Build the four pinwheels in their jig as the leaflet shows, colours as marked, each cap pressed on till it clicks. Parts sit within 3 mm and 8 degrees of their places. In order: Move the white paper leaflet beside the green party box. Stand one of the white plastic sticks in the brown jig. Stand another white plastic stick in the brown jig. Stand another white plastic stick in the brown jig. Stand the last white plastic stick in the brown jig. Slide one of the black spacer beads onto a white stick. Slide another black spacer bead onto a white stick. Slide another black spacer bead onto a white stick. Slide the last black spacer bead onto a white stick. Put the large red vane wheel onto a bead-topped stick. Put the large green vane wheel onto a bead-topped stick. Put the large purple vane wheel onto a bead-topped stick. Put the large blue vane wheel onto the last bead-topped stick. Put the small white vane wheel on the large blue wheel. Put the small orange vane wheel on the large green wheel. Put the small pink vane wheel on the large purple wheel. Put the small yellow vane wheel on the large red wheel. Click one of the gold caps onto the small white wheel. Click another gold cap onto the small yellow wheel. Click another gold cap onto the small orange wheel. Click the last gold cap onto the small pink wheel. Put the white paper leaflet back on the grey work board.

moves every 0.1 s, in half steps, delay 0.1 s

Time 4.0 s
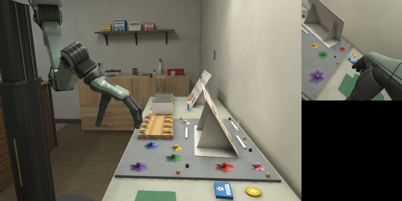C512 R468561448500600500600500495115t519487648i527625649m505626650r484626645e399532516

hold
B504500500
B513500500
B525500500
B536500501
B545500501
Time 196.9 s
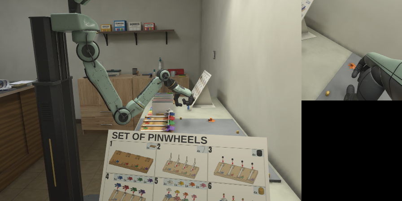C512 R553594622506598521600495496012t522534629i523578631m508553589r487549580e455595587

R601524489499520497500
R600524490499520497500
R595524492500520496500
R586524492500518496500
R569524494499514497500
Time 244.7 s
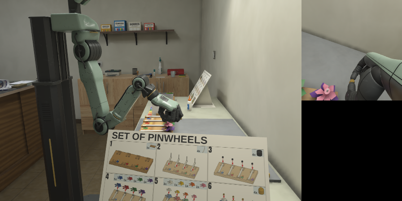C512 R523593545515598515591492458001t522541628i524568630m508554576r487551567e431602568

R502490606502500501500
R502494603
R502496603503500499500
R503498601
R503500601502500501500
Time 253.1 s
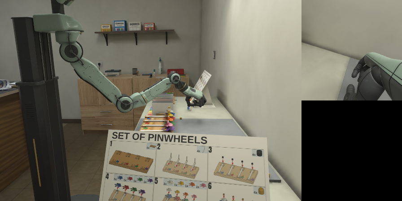C512 R568597632514594532597494477011t523535628i524578630m508552589r487548579e454579595

B470500500
B484500500
B495500498
B500500492
B501500483
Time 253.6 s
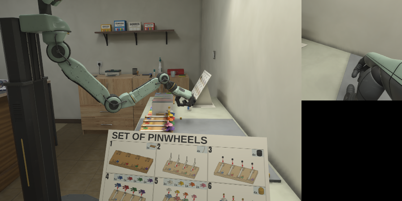C512 R555597632514594532597493477011t523535628i524578630m508552589r487548579e440579595

B500500473
R497496496 B500500465
R500500496 B500500458
B500500451
B500500445
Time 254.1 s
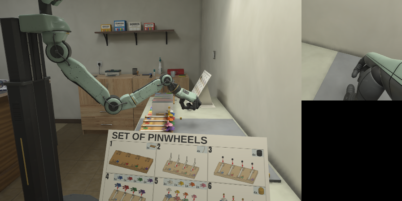C512 R560597610517594530594493466011t523535628i524578630m508552589r487548579e442579586

R499498497 B500500441
B500500438
B500500436
B500500435
B500500435
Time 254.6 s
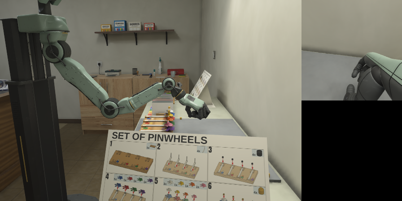C512 R562597563523594525584494446011t523535628i524578630m508552589r487548579e442579566

B500500437
B500500441
B500500445
B500500450
B500500457
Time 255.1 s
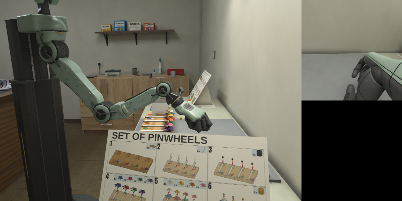C512 R553597516529594519569494428011t523535628i524578630m508552589r487548579e436579547

B500500465
R501500503 B500500473
B500500482
R503500504 B500500491
B504500498
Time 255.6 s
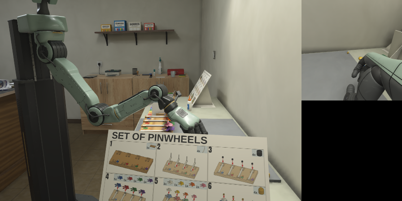C512 R544597492531594516560494420011t523535628i524578630m508552589r487548579e432579537

B513500500
B525500501
B536500501
B545500501
B551500500
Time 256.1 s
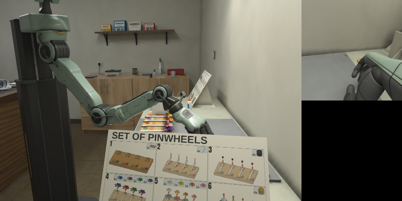C512 R549597486531594515559493420011t523535628i524578630m508552589r487548579e439579530

R500500500 B555500500
B555500500
B551500500
B545500500
B536500500
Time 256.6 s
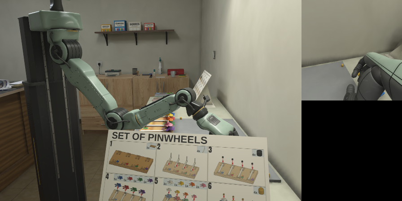C512 R572598465531594515560494420011t523535628i524578630m508552589r487548579e460579510

B525500500
B513500500
hold
hold
hold
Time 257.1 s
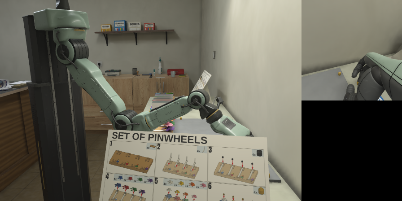C512 R581598457531594516560494420011t523535628i524578630m508552589r487548579e469579502

hold
hold
R506502497
R512504495
R523510487
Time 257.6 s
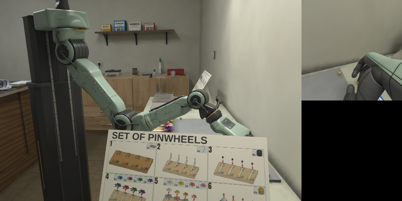C512 R581598457531594515560494420011t523535628i524578630m508552589r487548579e469579502

R533518481
R545522474
R552526471
R552524471
R547524475499500497500
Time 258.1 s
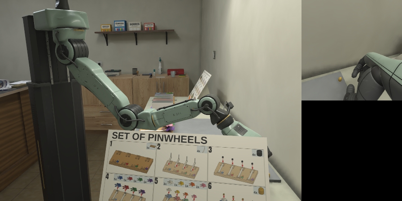C512 R591603451530594516560494420011t523535628i524578630m508552589r487548579e476571499

R536524483
R525522491
R517516498
R511512501
R504508502
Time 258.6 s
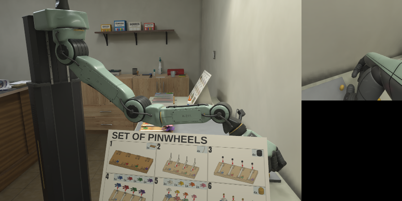C512 R601609447531594516560494420011t523535628i524578630m508552589r487548579e483562495

hold
hold
R501504503
R504512505
R507522508
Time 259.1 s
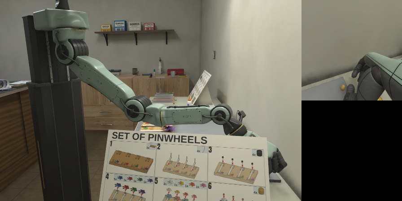C512 R601610448531594516560493420011t523535628i524578630m508552589r487548579e483562496

R510528512
R510528512
R509524509t500501500i500499500
R508520506
R506514506t500503499i500497499m500500499r500500499
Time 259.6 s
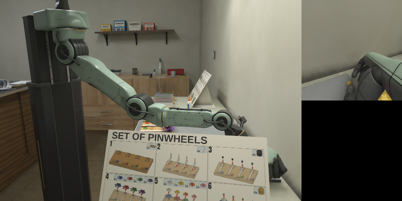C512 R603617450531594516560493420011t523535628i524578630m508552589r487548579e485560497

R503508504t500500501i500499500m500500501r500500501
R502504501t499503501i500496501
Rt499503501i500496501r500500501
R500500500i500495500
Rt500503500i501494500
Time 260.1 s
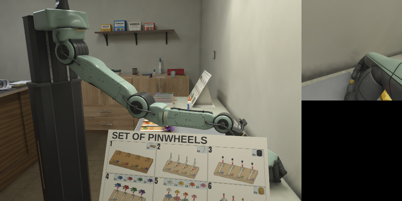C512 R604619451531594516560493420006t522538629i524575631m508552590r487548580e486558497

hold
Ri500495500
Rt500500499i500498499
Rt501504497i501495497m500500497r500500497
R500494500t501508496i502492495m500499496r500500496
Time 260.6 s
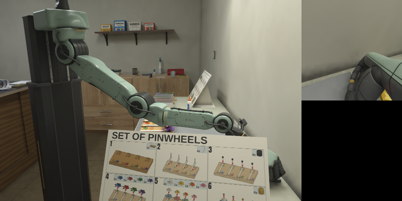C512 R604619451531594516560493420002t522540629i524569631m508552590r487548580e486558497

R499484502t502509496i502491495
R496474507t501510496i501491496m500500496r500500496
R489472517i501491496m501500496
R480472533500498500500r500500497
R473472547m500500496r500501497
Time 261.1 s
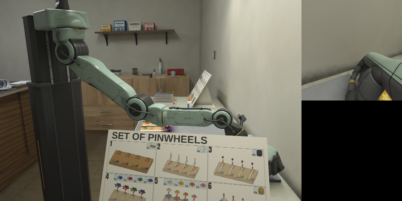C512 R603614453531594515560493420000t522541628i525568630m508552584r487548574e484562498

R465476561501498503500
R459480569501498503500m500500496r500501497
R455482576
R450480585502496501500m500501497r500501497
R447480590
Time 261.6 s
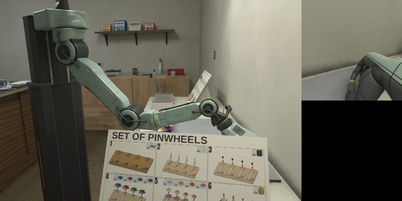C512 R593608469531594515561493421000t522541628i525568630m508552579r487550570e474576508

R445482591
R446482592501496503500m500502498r500502499
R446482592
R446484592
R446486592501496503500
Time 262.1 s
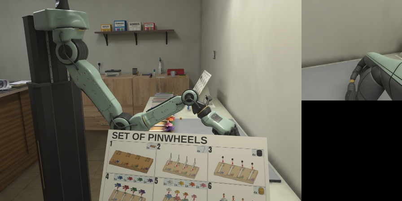C512 R578602494531594516562493422001t522541628i525568630m508554576r487552568e462588520

R445486591
R445486591
R445486591502496501500
R443486590
R441488589501496503500
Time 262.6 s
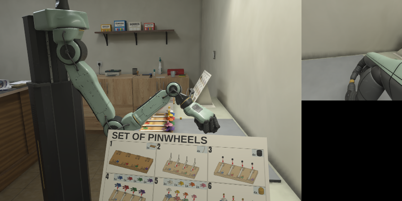C512 R563598518530594517564493424001t522541628i525568630m508555575r487552568e451594530

R443488590501496503500
R443488590501496503500
R441488589501496503500
R441488589502496501500
R439490588502496501500
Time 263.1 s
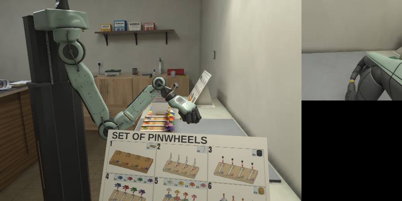C512 R547594543530594518566493425001t522541628i525568630m508555575r487552568e441598537

R439490588502496501500
R441490589501496503500
R443492585501496503500
R448494581500496500500
R454498569500496500500
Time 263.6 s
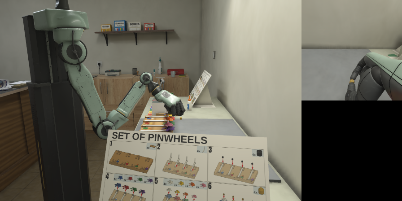C512 R531591566529594519568493427001t522541628i525568630m508555575r487552568e434599544

R464500555
R476506537
R486510522501498503500
R494508511
R498504504502498501500
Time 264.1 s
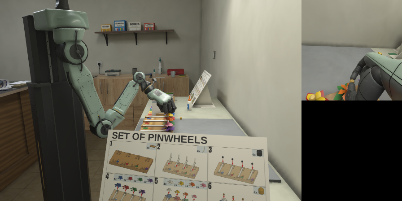C512 R522592579529594519570493428001t522541628i525568630m508555575r487552568e431600548

hold
hold
hold
R502502501
R504504502
R503508504
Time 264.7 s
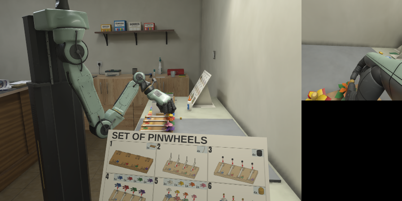C512 R522593580528594520570494429001t522541628i525568630m508555575r487552568e430600548

R501510503
R500510500
R500510500
R500510500
R500508500
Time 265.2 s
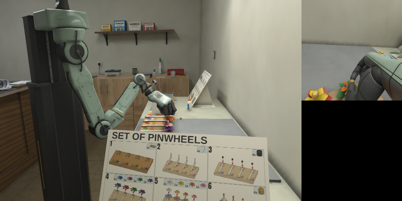C512 R522595580528594520570494429001t522541628i525568630m508555575r487552568e429600547

R500506500
hold
hold
hold
R498502499t503511495
R498506499
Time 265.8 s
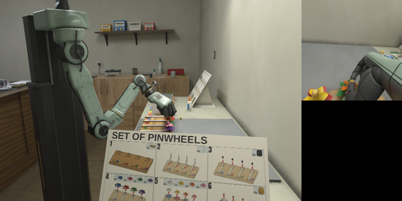C512 R522597580528594520570494429001t522541628i525568630m508555575r487552568e429600546

R500506500
R500506500
R500508500
R500508500
R500510500
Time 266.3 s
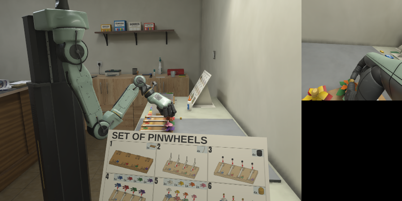C512 R522598580529594520570494429001t523541628i525568630m508555575r487552568e428601546

R500514500
R500516500
R500516500
R500518500
R500518500t500510496i502490496
